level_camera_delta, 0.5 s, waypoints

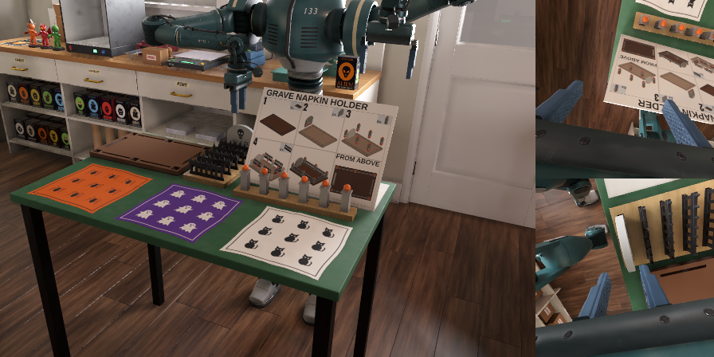R -88 461 1553, 0 100 0, -44 0 -90, 40. L 313 260 1239, 0 100 0, -90 0 43, 110. Base. Camera 634, 1 42 91, 100 -2 0

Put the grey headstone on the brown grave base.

R512565485500499500500 L500500500 B500500500
